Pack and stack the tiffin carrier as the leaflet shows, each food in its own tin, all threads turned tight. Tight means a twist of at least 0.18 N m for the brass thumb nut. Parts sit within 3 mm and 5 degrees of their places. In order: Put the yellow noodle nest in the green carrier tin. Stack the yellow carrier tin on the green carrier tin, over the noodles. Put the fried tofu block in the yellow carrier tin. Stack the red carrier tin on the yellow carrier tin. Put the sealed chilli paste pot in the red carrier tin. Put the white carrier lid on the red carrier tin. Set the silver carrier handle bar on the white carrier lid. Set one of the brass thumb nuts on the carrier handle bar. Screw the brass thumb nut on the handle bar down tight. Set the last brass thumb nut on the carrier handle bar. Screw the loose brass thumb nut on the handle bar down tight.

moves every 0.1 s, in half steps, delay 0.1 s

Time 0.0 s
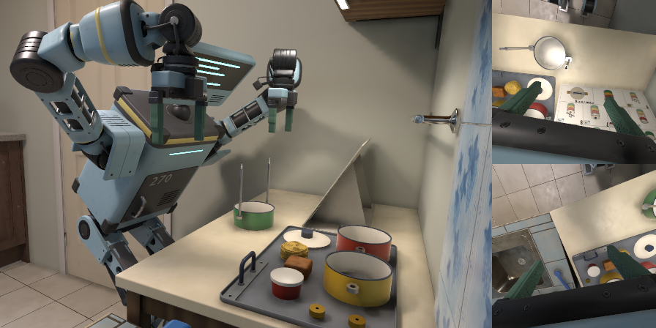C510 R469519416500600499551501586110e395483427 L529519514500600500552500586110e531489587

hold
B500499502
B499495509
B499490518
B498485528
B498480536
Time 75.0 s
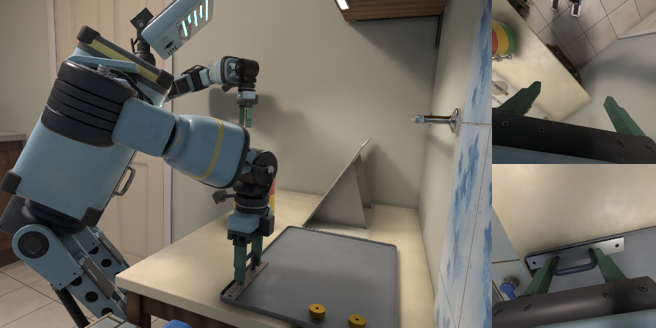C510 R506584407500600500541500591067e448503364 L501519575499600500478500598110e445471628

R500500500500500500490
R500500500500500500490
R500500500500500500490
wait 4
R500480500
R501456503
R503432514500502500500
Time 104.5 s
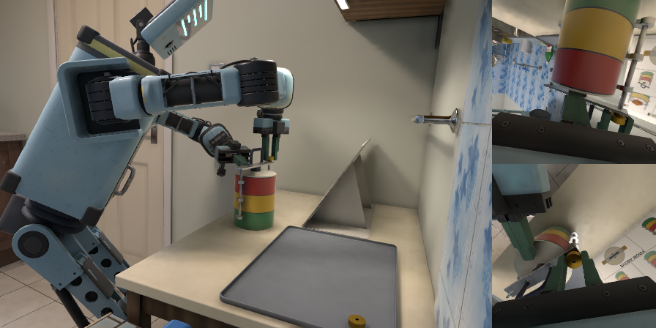C510 R522541511500600500587500550025e507488436 L503546501542523412590500543000e452529621

R500502500499520502509
R500500500500440500500
R502500501500404500500e501504503
R502500501501396503500
R502500501501394503500
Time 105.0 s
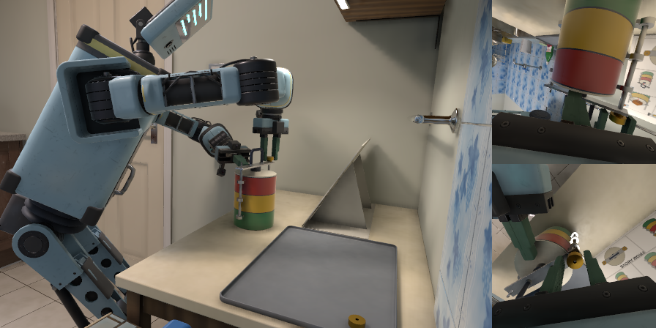C510 R522541511500600500567500574034e507488437 L502546501542523412590500543000e452529621

R503498499502396501500e501506498
R503498499502396501500
R503500499500396500500
R502502501500396500500e501506503
R500502500499394502500
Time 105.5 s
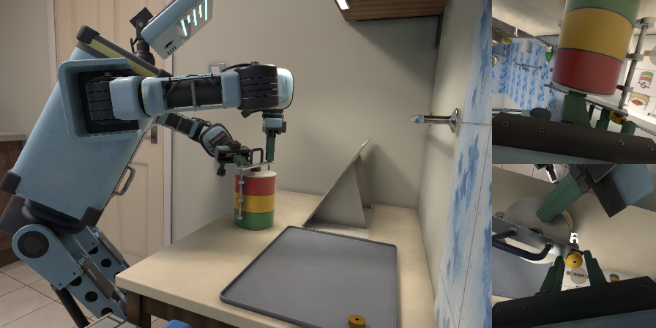C510 R522540511500600500476500597034e507490436 L502546501542523412590500543000e452529622

R500500500501396503500
R502500501502396501500e501504503
R503500499502396501500
R503500499500398500500
R503502499500398500500e500502500
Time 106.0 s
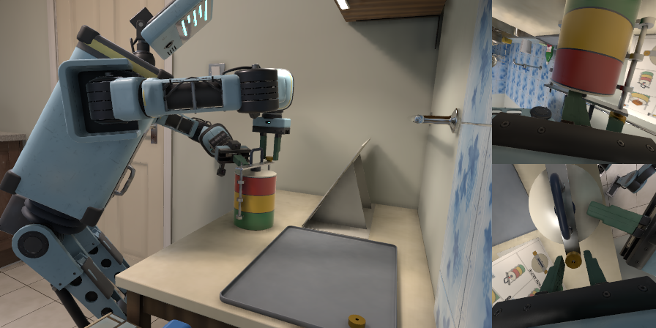C510 R522540511500600500406500535034e507492437 L502546501542523412590500543000e452529622

R502502501502396501500
R500502500501394503500
R500502500499394502500e501506503
R502500501500396500500
R502500501502396501500
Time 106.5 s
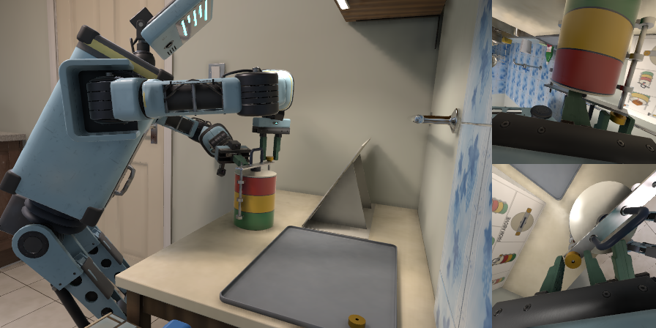C510 R522540511500600499418499443034e507493437 L502546501542523412590500543000e452529622

R502500501502396501500e500502500
R503502499502396501500
R503502499500394500500
R501502498500396500500e500502500
R500500500502398501500
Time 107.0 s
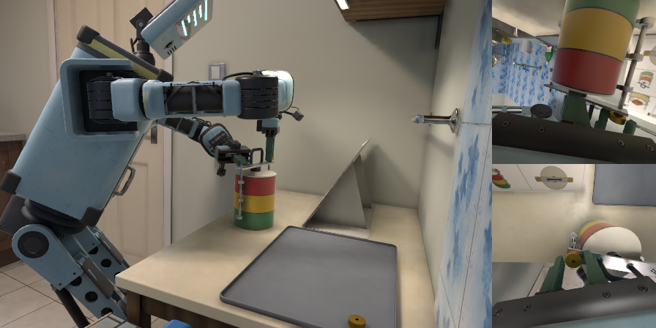C510 R522540511500600499501499400034e507495437 L503546501542523412590500543000e452529622

R502500501501396503500
R503502499499396502500e500502500
R502500501502402501500
R502500501502438501500
R502502501500478500500
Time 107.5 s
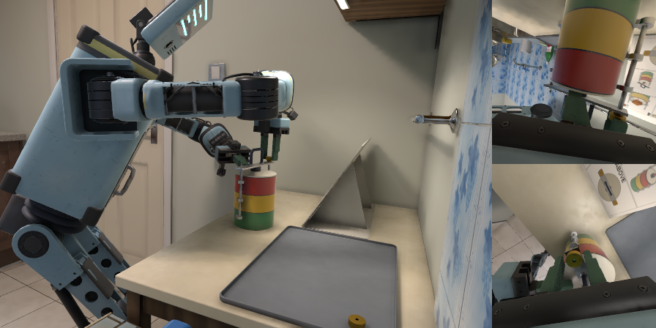C510 R522540511500600500576500435034e507496437 L502546501542523412590500543000e452529621

hold
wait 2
R501500498
R501500498500510500482
R503500499500530500500
R502502501500556500500
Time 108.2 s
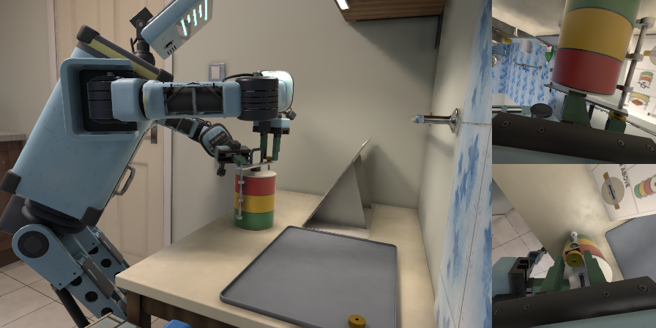C510 R522540511500600499573500432026e507496437 L502546501542523412590500543000e452529621

R502502501500584500500e500492500
R502502501500602500500
R502502501498608499500
R503502499498608499500
R503502499498610499500e499492497
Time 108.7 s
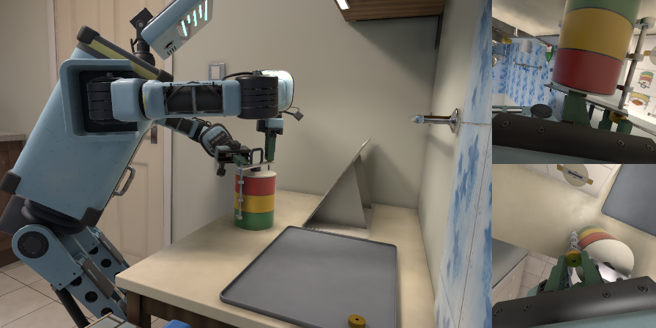C510 R522540511499600500497500400025e507495437 L502546501542523412590500543000e452529622

R503502499498610499500
R503502499496608498500
R501502498496608498500e499492502
R501502498498610499500
R502502496498610499500
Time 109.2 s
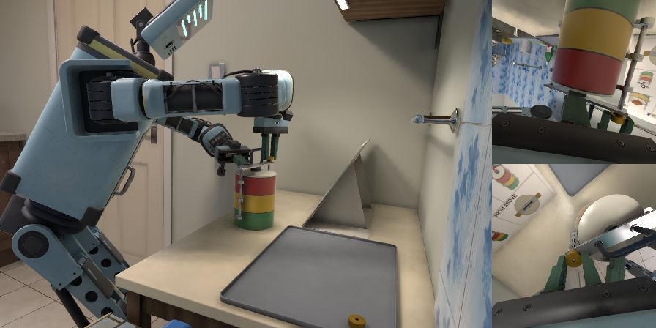C510 R522540512500600500419500441025e507493437 L503546501542523412590500543000e452529622

R502502496497608501500e499494497
R502502496497606501500
R499502497498608499500
R499502497498610499500e499494497
R499502497498610499500
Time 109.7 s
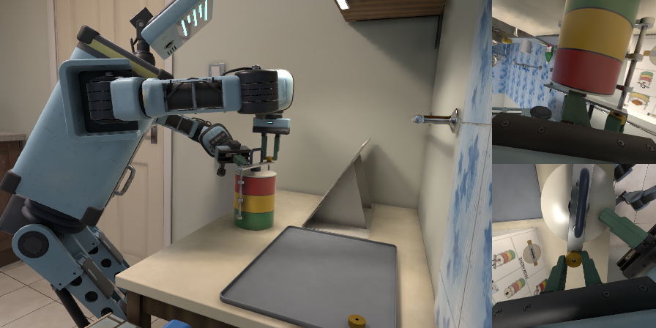C510 R522540512500600500412500547025e507492437 L503546501542523412590500543000e452529622

R499502497497608501500e499490502
R499502497497608501500
R497502497498606499500
R496502498498608499500e499492502
R498502499497608501500
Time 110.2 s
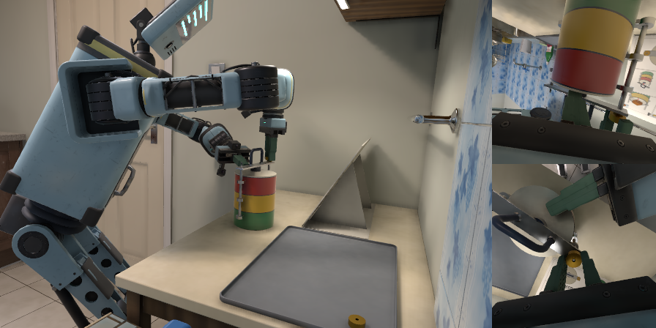C510 R523540511500600500493500600025e507490436 L503546501542523412590500543000e452529622

R498502499499610502500
R498502499498608499500e498488499
R498502499498608499500
R497502501498610499500
R497502501500610500500e498490499
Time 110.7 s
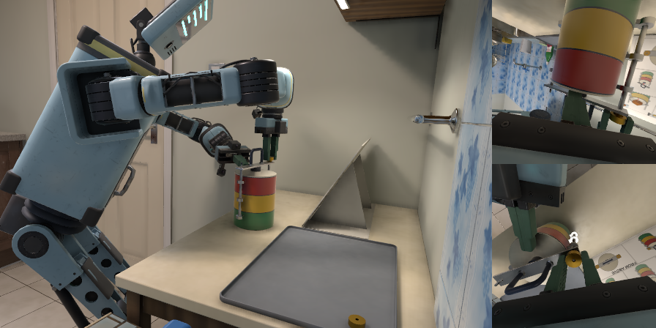C510 R522540511500600500581500559025e507488436 L502546501542523412590500543000e452529622

R499502502499560502510
R499502502499476502509
R499502502502416501500
R503500499502398501500e501506498
R503502499501398503500
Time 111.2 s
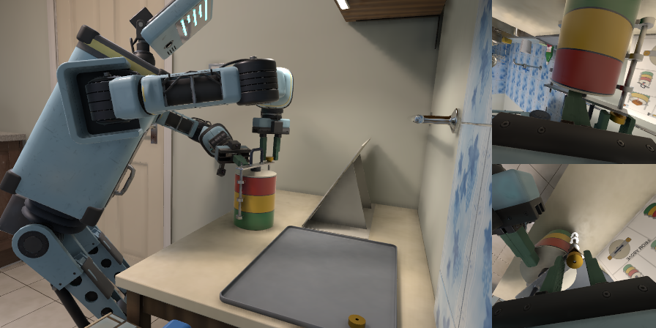C510 R522541512500600500580500560034e507488436 L502546501542523412590500543000e452529622

R502502501499396502500
R500502500500394500500
R502500501502394501500e501506498
R501502498501398503500
R503500499502396501500e501502503
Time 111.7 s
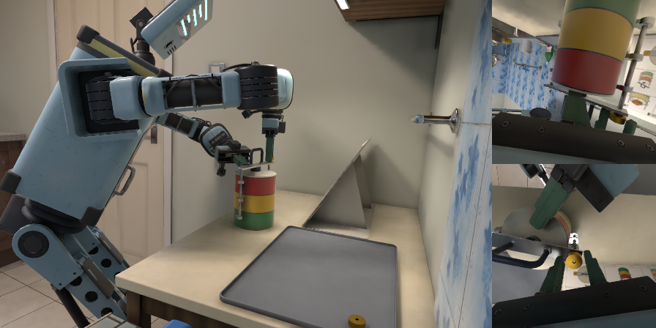C510 R522541511500600500496500600034e507490437 L502546501542523412590500543000e452529622

R502500501502394501500
R502500501500396500500
R500502500499396502500e501508503
R502502501502396501500
R503502499502396501500e500500500
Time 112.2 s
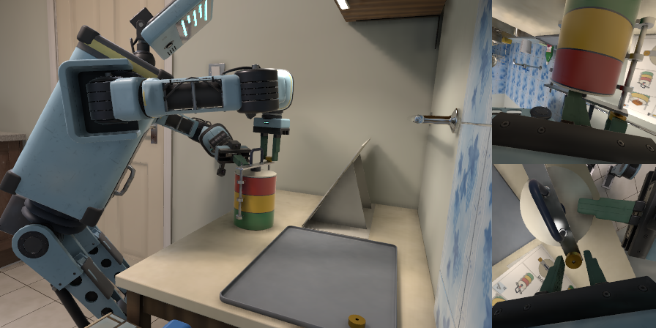C510 R522541511500600500415500553034e507492437 L502546501542523412590500543000e452529622

R503500499500396500500
R502500501500396500500
R500502500499396502500
R501500498501396503500e501504503 L502520501
R503500499502396501500
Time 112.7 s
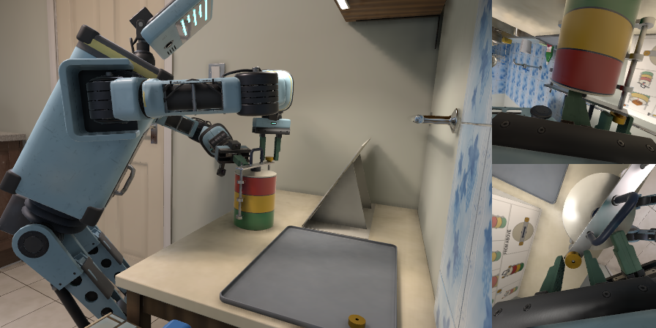C510 R522540511500600499409499459034e507493437 L502546501542523412590500543000e452529621

R503502499502396501500
R502502501502398501500e500502500 L504518502
R502502501500396500500
R502500501500396500500
R500502500501396503500
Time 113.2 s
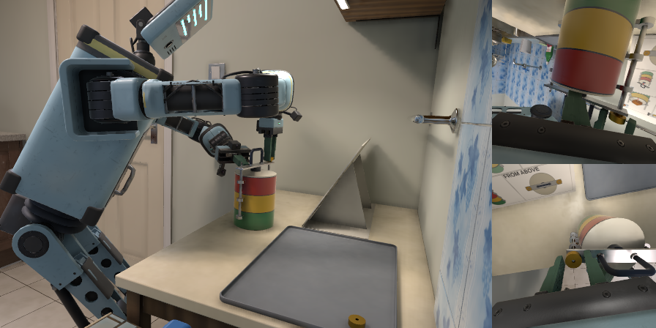C510 R522540511500600499482499402034e507495437 L503546501542523412590500543000e452529621

R503502499501396503500e500498500
R503500499502396501500
R502500501502396501500
R500502500500418500500
R502500501500460500500
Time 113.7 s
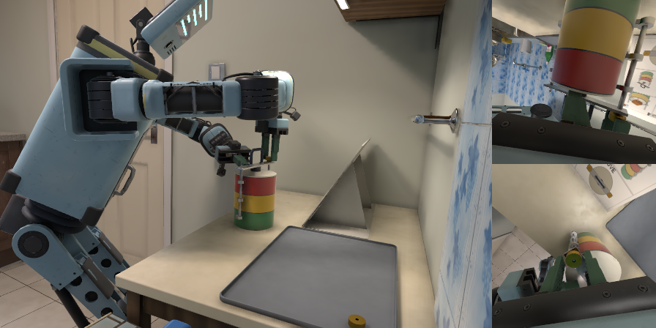C510 R522541511499600499570500429034e507496437 L503546501542523412590500543000e452529621

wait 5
R503502499
hold
R503502499
hold
hold
R503502499500518500482
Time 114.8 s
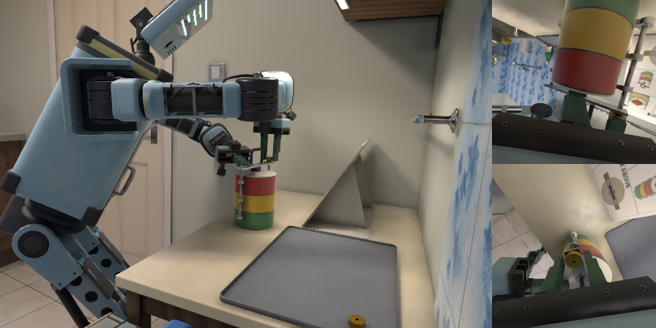C510 R522541511500600499576500436034e507496437 L503546501542523412590500543000e452529621

R502502501500542500500
R502502501500572500500e500494500
R503500499500596500500
R503500499498606499500
R503500499498610499500e499492497
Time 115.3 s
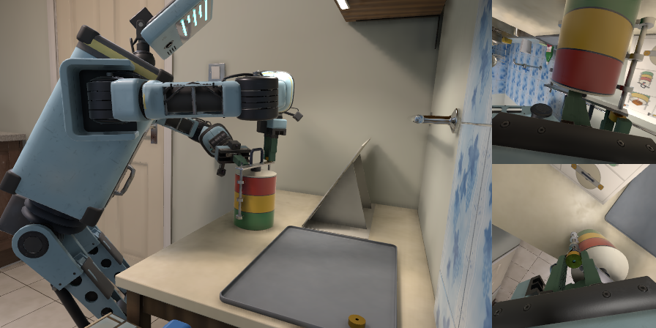C510 R522541511499600500517500401025e507496437 L503546501542523412590500543000e452529622

R503500499498608499500
R503502499498608499500
R503502499496610498500e500494504
R503502499496610498500
R503502499498608499500
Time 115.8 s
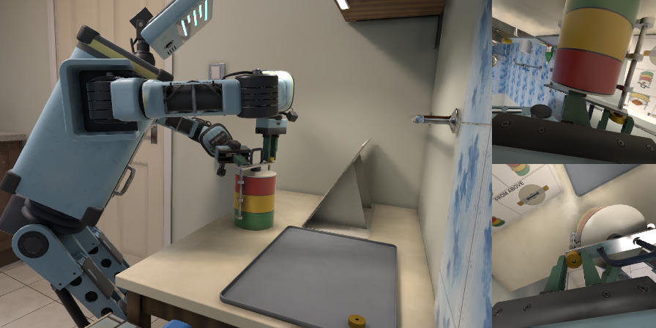C510 R522541511500600500432500426025e507494437 L503546501542523412590500543000e452529622

R501502498498608499500e499492497
R501502498498608499500
R501502498498608499500
R501502498498610499500e499490502
R501502498498610499500
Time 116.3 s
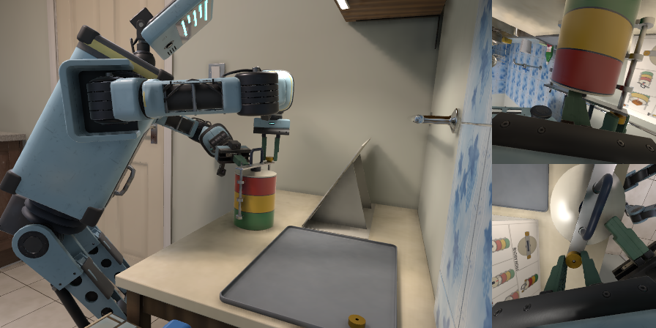C510 R522541512500600500404500528025e507492437 L503546501542523412590500543000e452529622

R501502498498608499500
R501502498498608499500
R501502498498608499500e499490502
R501502498498608499500
R501502498498608499500
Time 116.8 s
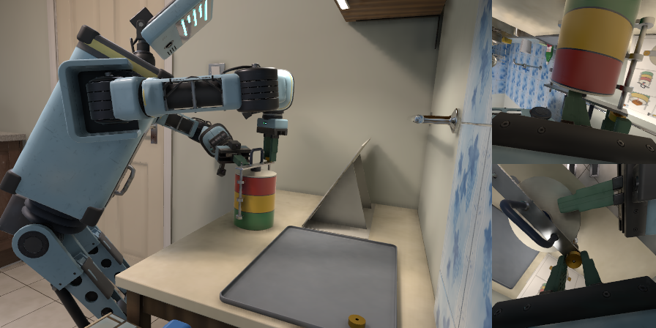C510 R522541511500600500473500596025e507491436 L503546501542523412590500543000e452529621

R501502498498608499500e499492502
R501502498498608499500
R500502500498610499500
R500502500497610501500e498486504
R500502500497608501500
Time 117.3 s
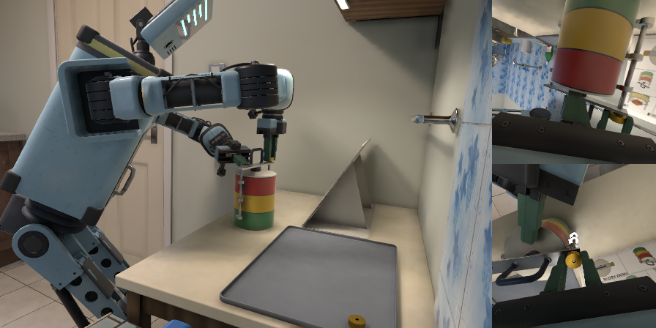C510 R522541511500600500568500574025e507489436 L503546501542523412590500543000e452529621

R500502500498608499500
R500502500498596499510
R500502500500520500509
R500502500502440501500e501502503
R503500499502402501500
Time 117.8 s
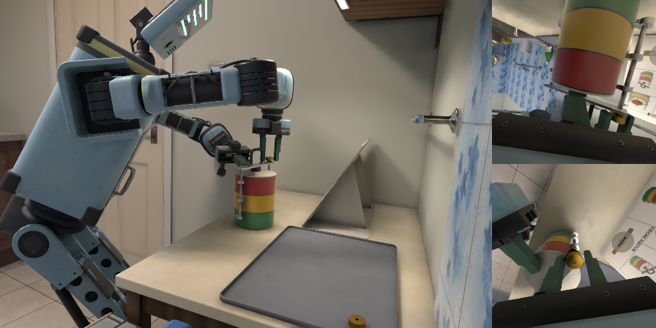C510 R522541511500600500590500544034e507488436 L503546501542523412590500543000e452529621

R503500499500396500500
R503502499499396502500
R502500501501396503500e501504503
R502500501502398501500
R503500499500398500500
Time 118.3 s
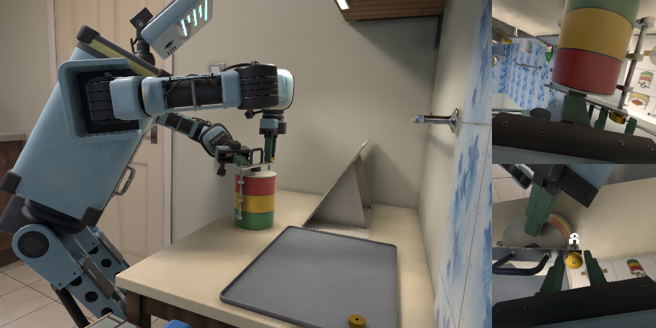C510 R522541511500600500514500599034e507490436 L503546501542523412590500543000e452529622

R503502499500396500500e501506503
R502502501501394503500
R502500501501396503500
R502502501502396501500e500500500
R500502500502396501500
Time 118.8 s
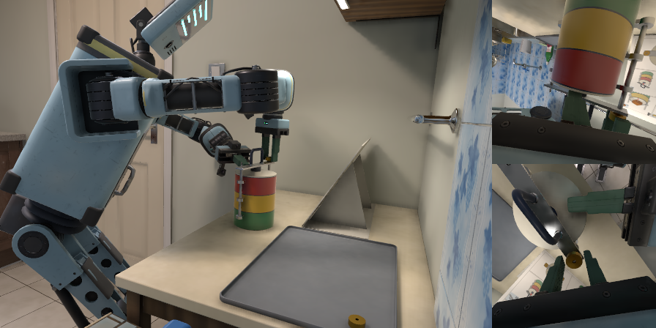C510 R522541511499600500433500574034e507492437 L503546501542523412590500543000e452529621

R501500498500396500500
R503502499500396500500
R502502501502398501500e501504503
R502500501501398503500
R503500499500396500500
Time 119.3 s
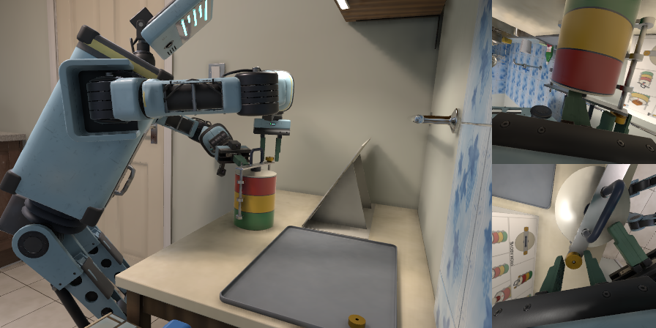C510 R522541511499600500402499478034e507493437 L503546501542523412590500543000e452529621

R502502501500394500500e500504500
R500502500502396501500
R502500501502398501500
R503502499502396501500e500500500
R503502499500394500500
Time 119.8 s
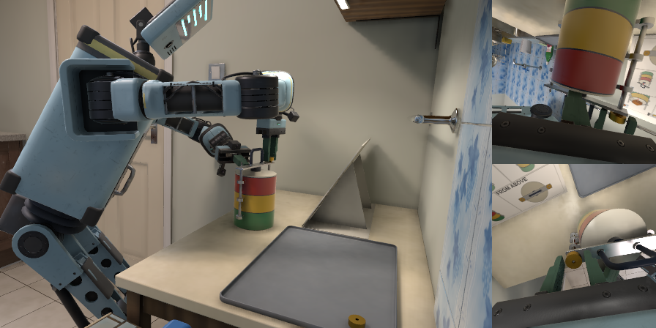C510 R522541511500600500464500407034e507495437 L503546501542523412590500543000e452529621

R503500499500396500500
R500502500501398503500
R500500500501396503500e500500500
R502500501502396501500
R502500501500404500500
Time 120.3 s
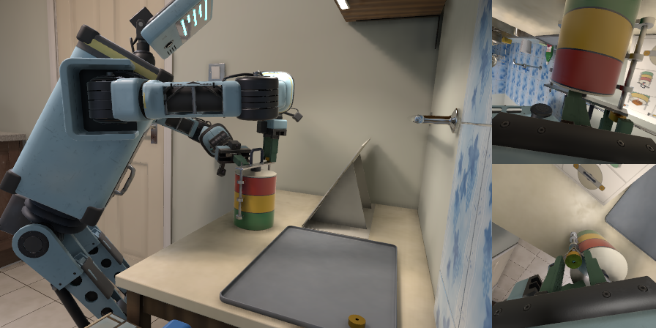C510 R522541511500600500556500417034e507495437 L503546501542523412590500543000e452529621

R502502501500438500500
hold
hold
R501502498500500500500
hold
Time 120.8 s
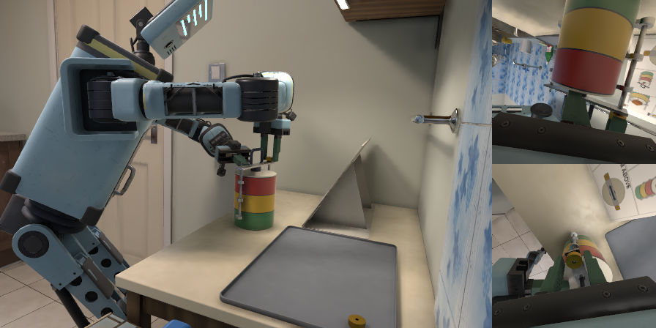C510 R522541511500600500577500436034e507496437 L503546501542523412590500543000e452529621

R503502499500504500466
R502500501500520500500
R502500501500540500500
R502500501500570500500e500492500
R502500501500596500500
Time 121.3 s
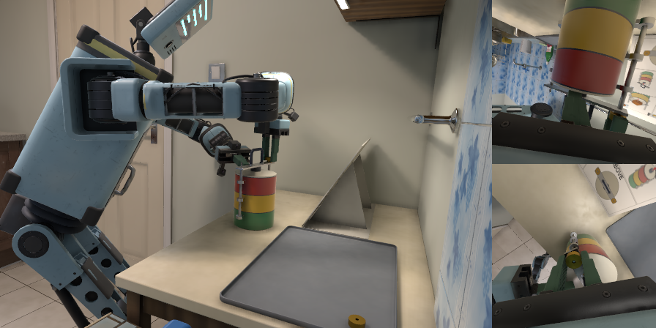C510 R522541511500600500554500416025e507496437 L503546501542523412590500543000e452529621

R503500499498606499500
R503500499498608499500e499494497
R503500499498610499500
R503500499498608499500
R503500499498608499500e500492504
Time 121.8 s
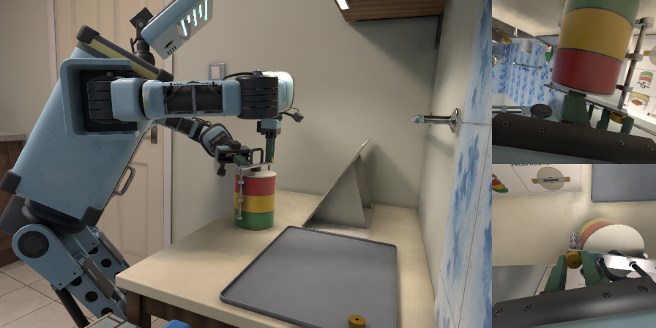C510 R522541511499600501458500409025e507495436 L503546501542523412590500543000e452529621

R503500499496608498500
R501500498496608498500
R501500498498610499500e500494504
R501502498499608502500
R501502498500608500500e500494500
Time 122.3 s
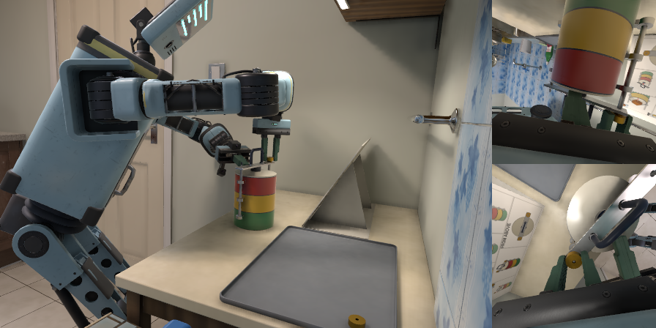C510 R522541511500600500401500487025e507494437 L503546501542523412590500543000e452529621

R501502498498610499500
R501502498497610501500
R501502498497608501500e499492502
R501502498498608499500
R501502498498608499500
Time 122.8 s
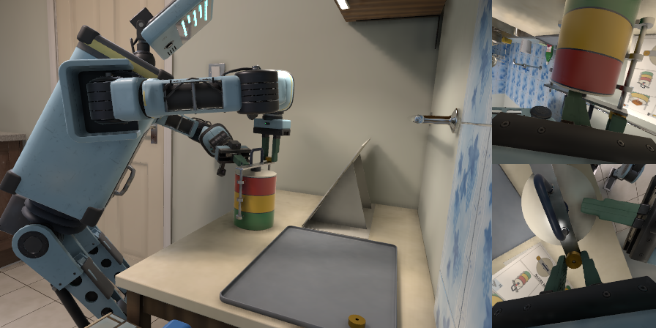C510 R522541511500600500437500578025e507492437 L503546501542523412590500543000e452529622

R501502498498608499500e499490502
R501502498498610499500
R501502498498610499500
R501502498498610499500e499494497
R501502498498606499500
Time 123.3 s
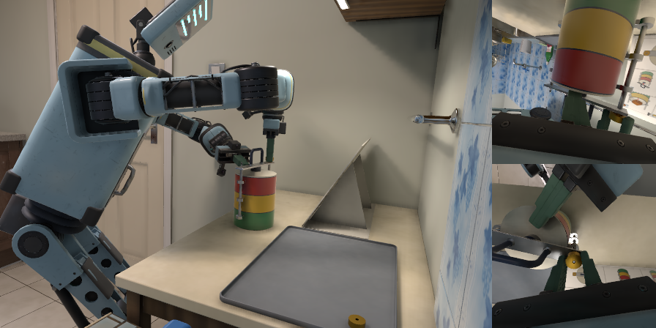C510 R522541511500600500531500595026e507490436 L503546501542523412590500543000e452529621

R503500499500490500500
hold
L502518501
hold
R500500500
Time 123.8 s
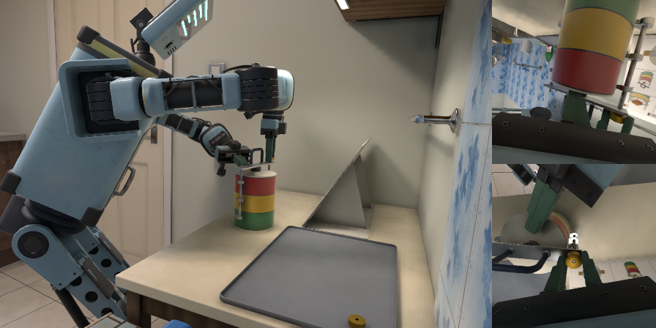C510 R522541511500600500528500596025e507491436 L503546501542523412590500543000e452529622

R500500500500502500500
R500500500500516500500
R500500500500534500500
R500500500500546500500e499492502
R503500499500550500500
R503502499499548502500
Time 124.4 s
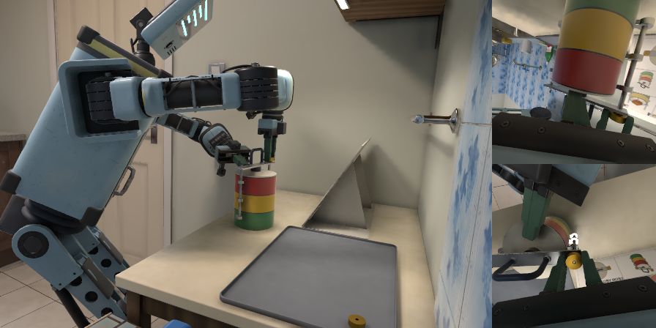C510 R522541511500600500550500587026e507490436 L503546501542523412590500543000e452529622

R503502499499546502500
R500502500498532499500 L502520501
hold
hold
R502502501499502502512
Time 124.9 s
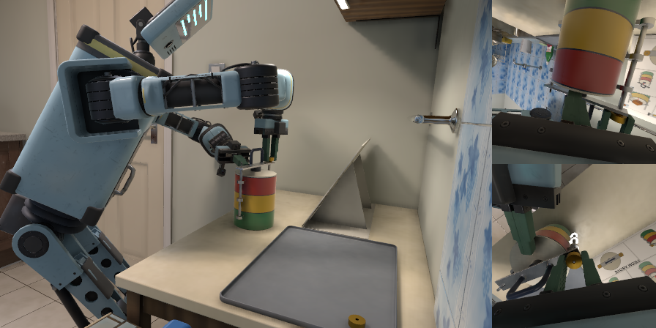C510 R522541511500600500572500570025e507490436 L502546501542523412590500543000e452529621

hold
R501500498500500500500
R501500498
hold
hold
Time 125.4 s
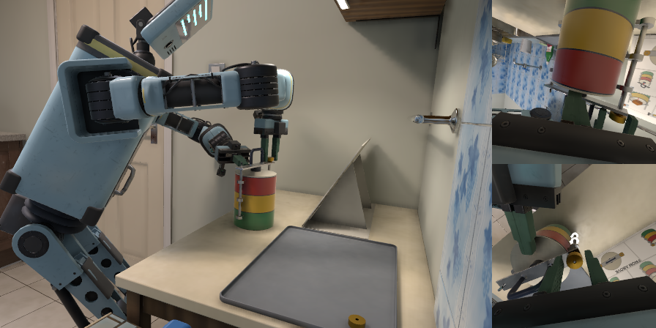C510 R522541511500600500572500569037e507490436 L502546501542523412590500543000e452529621

R502478501
R501452498500500500504
R504432486500498500500e493462491
R508430471499496502500e491462479 L502518501
R514446445499496502500e487474453
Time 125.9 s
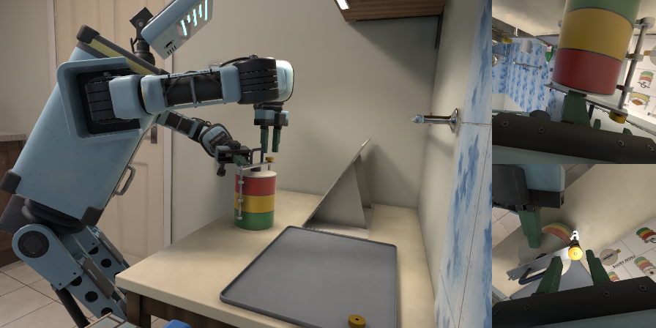C510 R522530509500600500571500570041e506483435 L502546501542523412590500543000e452529622

R519468423500496500500
R521494409500496500500
R521512403500494500500 L504518502
R522530401
R521538403499496502500e472520421
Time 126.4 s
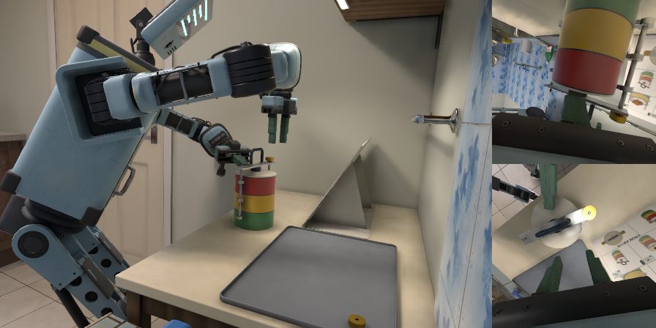C510 R527526487500600500568500573041e501485414 L502546501542523412590500543000e452529622

R520542404
R520542406500496500500
R520544404
R522544405500496500500
R522546405
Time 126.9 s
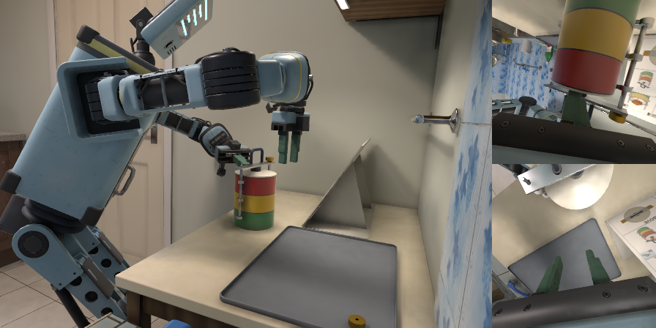C510 R532537461500600500566500575041e492492395 L502546501542523412590500543000e452529622

R522544407500498500500
R520544406500496500500e459512453
R520544406
R522542407500498500500
R522546407500496500500
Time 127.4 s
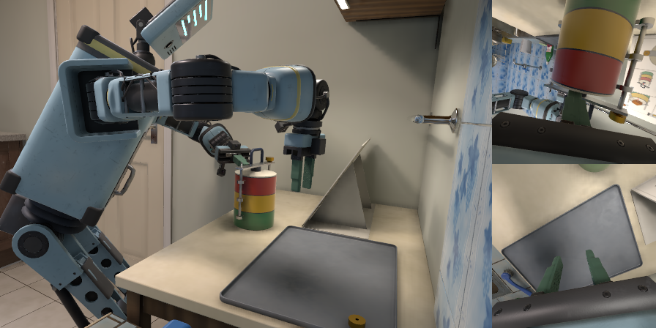C510 R537549436499600500563500577041e481497383 L502546501542523412590500543000e452529622

R522546405
R520544406500498500500
R520544406500496500500
R522544407
R522544407500498500500
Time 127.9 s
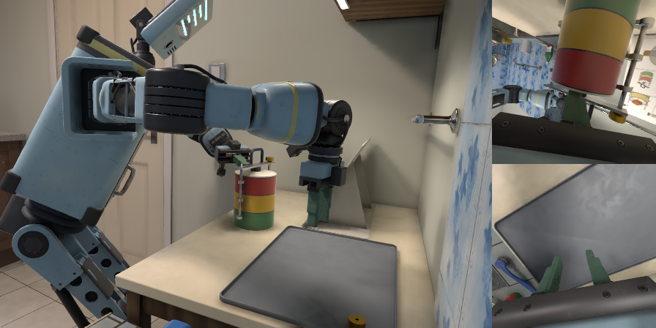C510 R543561410499600500560500580041e474502377 L502546501542523412590500543000e452529622

R520544406500496500500e490504494
R520544406
R521542409498498499500
R520544411498496499500
R520540417
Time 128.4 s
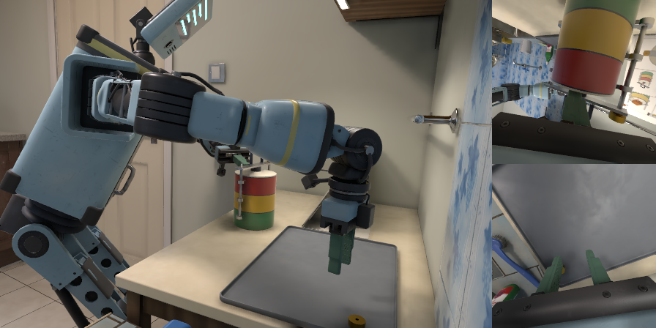C510 R548573385499600500558501581041e474505377 L502546501542523412590500543000e452529622

R516532435
R511522457500498500500
R507510479
hold
hold
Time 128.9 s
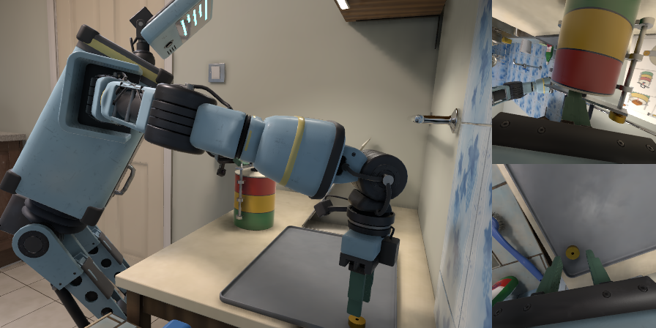C510 R551579372499600500557500582041e477507379 L503546501542523412590500543000e452529622

hold
R500518500499500497500
R498536499
R499540497
R501534498
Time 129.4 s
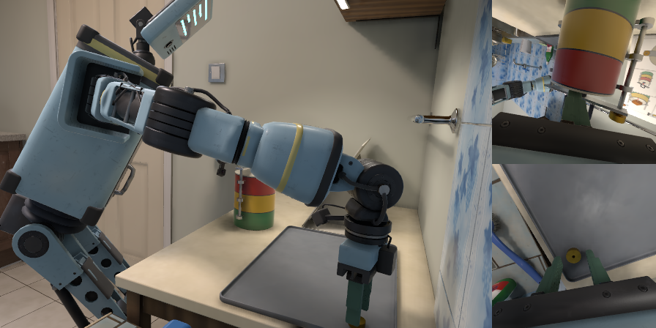C510 R550584372500600500557500582041e477509380 L502546501542523412590500543000e452529622

R502520501
hold
hold
R500500500500500500460
hold
